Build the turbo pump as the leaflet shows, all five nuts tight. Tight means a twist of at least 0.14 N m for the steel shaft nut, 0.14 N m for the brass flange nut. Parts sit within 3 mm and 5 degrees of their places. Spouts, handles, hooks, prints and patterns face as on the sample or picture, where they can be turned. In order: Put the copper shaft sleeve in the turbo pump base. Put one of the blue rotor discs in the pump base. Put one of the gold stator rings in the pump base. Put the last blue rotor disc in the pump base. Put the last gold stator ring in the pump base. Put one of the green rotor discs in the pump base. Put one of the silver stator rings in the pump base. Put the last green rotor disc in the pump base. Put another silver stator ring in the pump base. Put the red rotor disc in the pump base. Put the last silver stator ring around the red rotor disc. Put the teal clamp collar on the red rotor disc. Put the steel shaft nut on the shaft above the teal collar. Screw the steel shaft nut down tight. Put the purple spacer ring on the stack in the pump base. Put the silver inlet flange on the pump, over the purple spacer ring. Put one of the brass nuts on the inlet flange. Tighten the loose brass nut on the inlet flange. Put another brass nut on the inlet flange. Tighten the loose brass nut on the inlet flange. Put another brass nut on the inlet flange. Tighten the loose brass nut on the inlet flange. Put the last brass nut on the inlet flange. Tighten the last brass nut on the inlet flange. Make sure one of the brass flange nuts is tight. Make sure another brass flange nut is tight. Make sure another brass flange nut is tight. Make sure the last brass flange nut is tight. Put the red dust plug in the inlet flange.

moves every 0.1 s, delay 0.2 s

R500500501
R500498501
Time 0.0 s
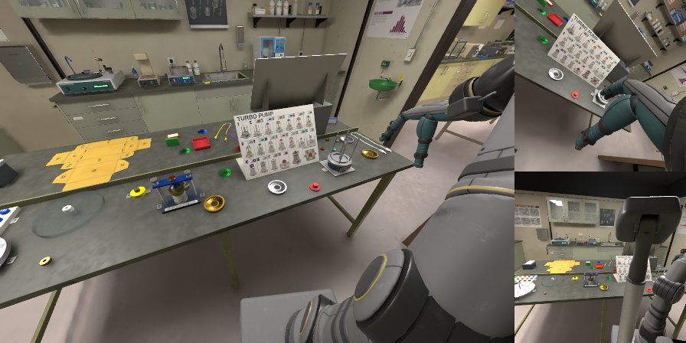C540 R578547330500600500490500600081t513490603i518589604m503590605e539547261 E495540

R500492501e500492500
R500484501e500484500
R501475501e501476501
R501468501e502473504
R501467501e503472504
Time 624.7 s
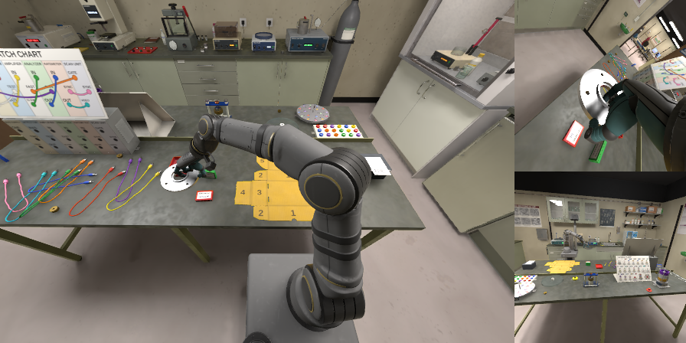C550 R448611342500600499400500500021t513516591i514562592m505538552e529552294 E500550

B498430501
B498432501
B498434501
B499437501
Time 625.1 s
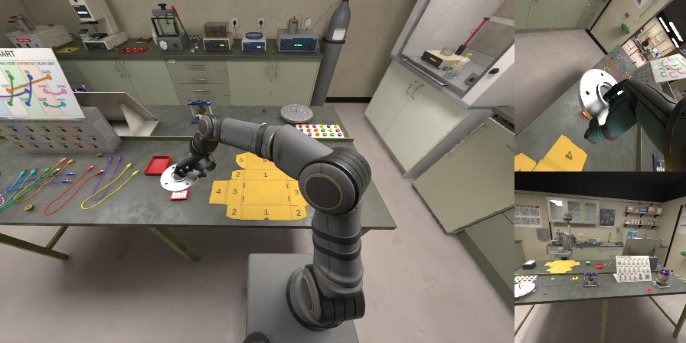C550 R448611342500600499400500500021t513516591i514562592m505538552e529552294 E500550

B499440500
B499443500
B498446501
B498449501
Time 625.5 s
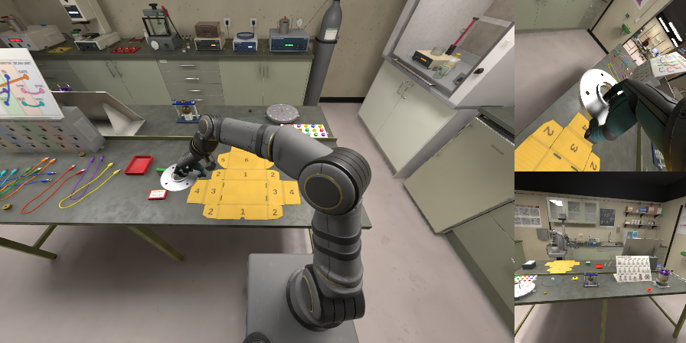C550 R448611342500600499400500500021t513516591i514562592m505538552e530552294 E500550

B498452501
B499455500
B499459500
B499463500
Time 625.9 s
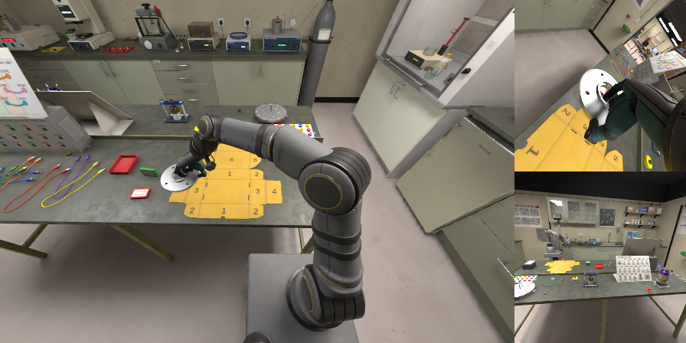C550 R448611342500600499400500500021t513516591i514562592m505538552e530552294 E500550

B499467501
B500470501
B500474500
B499478500
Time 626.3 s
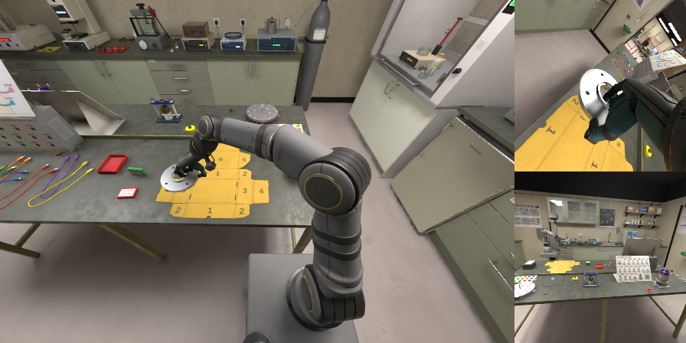C550 R448611342500600499400500500021t513516591i514562592m505538552e531552294 E500550

B499482500
B499486500
B500490500
B500495500
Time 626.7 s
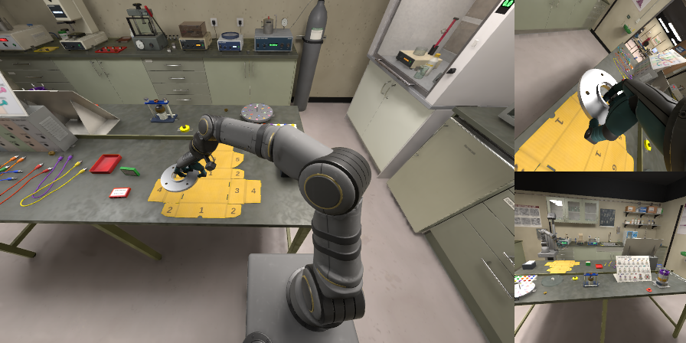C550 R448611342500600499400500500021t513516591i514562592m505538552e532552294 E500550

hold
hold
hold
hold
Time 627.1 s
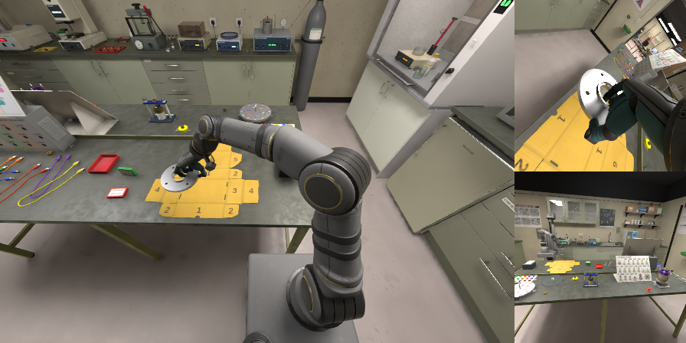C550 R448611342500600499400500500021t513516591i514562592m505538552e533552294 E500550

hold
B500498503
B500494508
B500488515
B500482522
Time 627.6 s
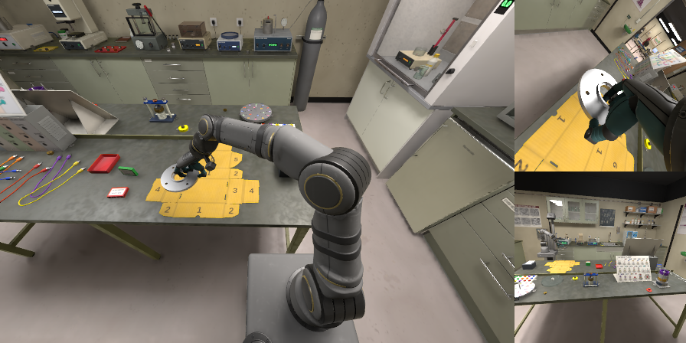C550 R448612342500600499400500500021t513516591i514562592m505538552e533552294 E500550

B500476530
Rt502523492i505476485 B501471537
B501466544
B502461550
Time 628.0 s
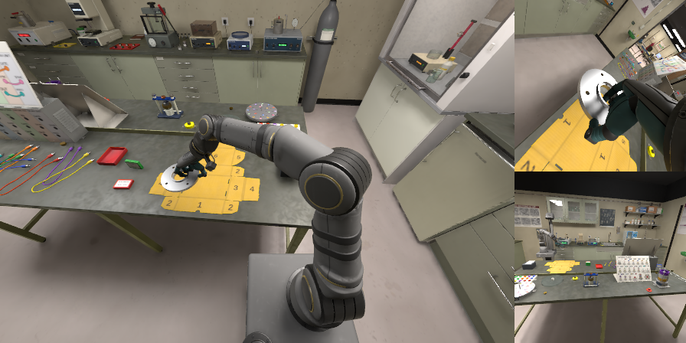C550 R449611342500600499400500500021t513516591i514562592m505538552e532552294 E500550

B502456556
B503452561
B503448567
B503445572
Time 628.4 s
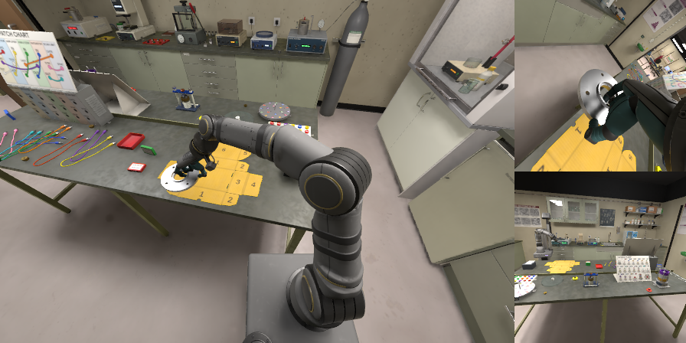C550 R449611342500600499400500500021t514516591i514561592m505538552e532552294 E500550

B503441576
B504438580
B505435583
B505433586
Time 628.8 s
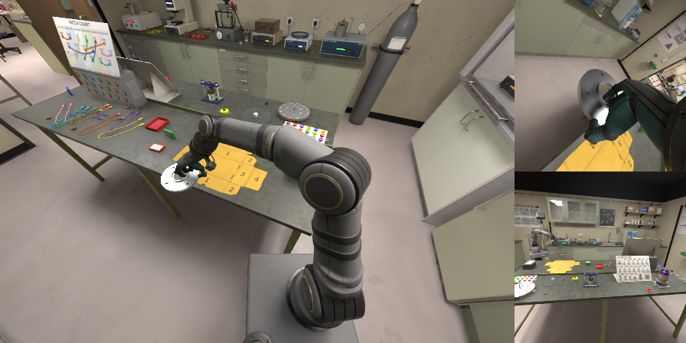C550 R449611342501600499400501500021t513515591i514561592m505538552e531552295 E500550

B505431588
B505430591
B505429592
B505429592
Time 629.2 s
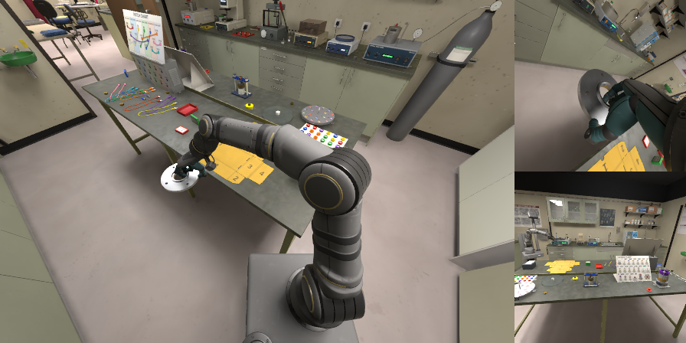C550 R448611342500600499400500500021t513515591i514561592m505538552e531552295 E500550

B506429591
B506429591
B505430590
B505432588
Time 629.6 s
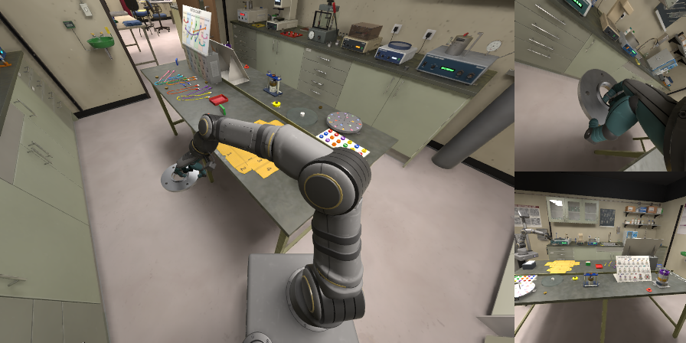C550 R448611342500600499400500500021t513515591i514561592m505538552e531552295 E500550

B505434585
B504436582
B504439578
B504442574
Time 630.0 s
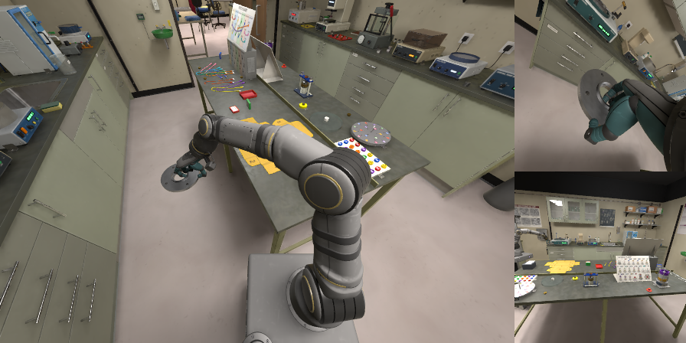C550 R448611342500600499400500500021t513515591i514561592m505538552e531552295 E500550

B503446570
B502450565
B502454560
B502458554
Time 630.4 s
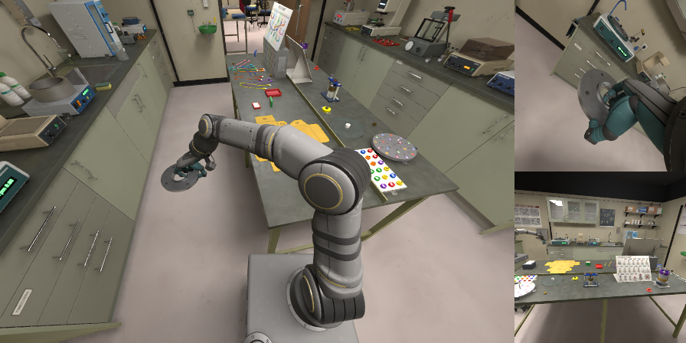C550 R448611342500600499400500500021t513515591i514561592m505538552e531552294 E500550

B502463547
B501468540
B501474534
B500479528
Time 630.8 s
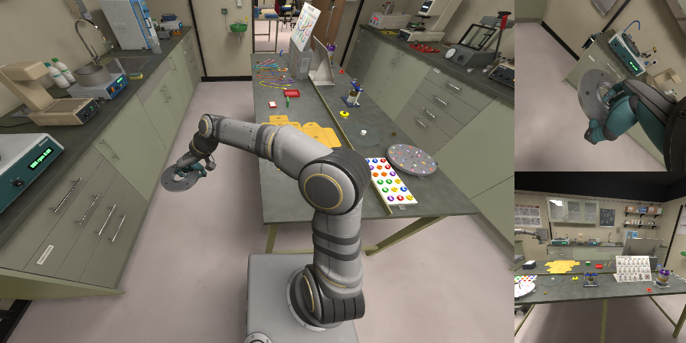C550 R448611342500600499400500500021t513515591i514561592m505538552e531552294 E500550

B500485520
B500490512
B500495505
B500496502
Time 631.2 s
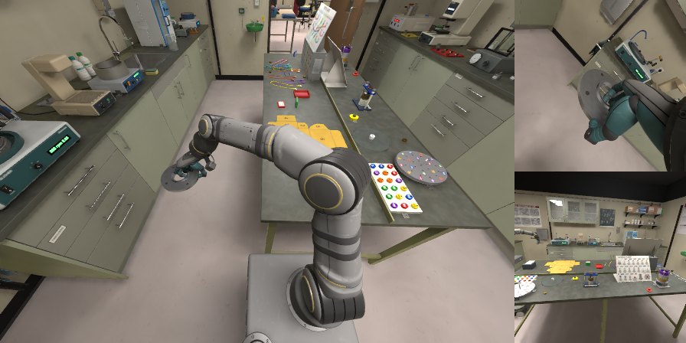C550 R448611342500600499400500500021t513515591i514561592m505538552e532552294 E500550

B500492500
B500484500
B500477499
B500470500
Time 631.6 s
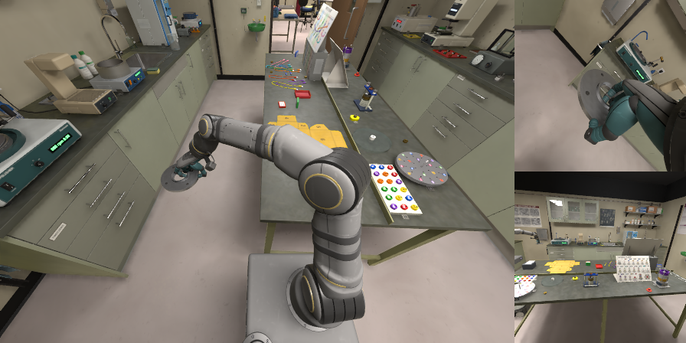C550 R449612342501600499400501500021t513515591i514561592m505538552e533552294 E500550

B500464500
B500457500
B500452499
B500446500
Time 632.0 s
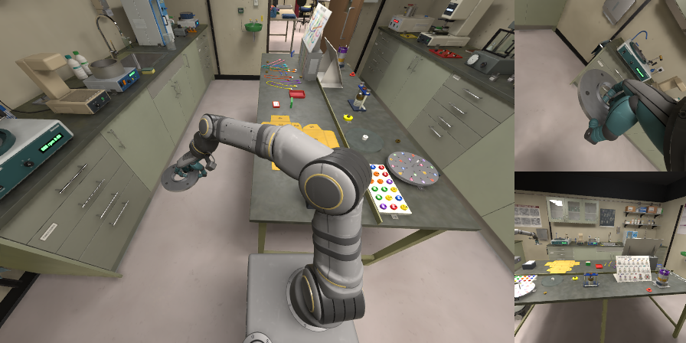C550 R449611342500600499400500500021t513515591i514561592m505538552e531552294 E500550

B500441500
B500437500
B500433499
B500429500
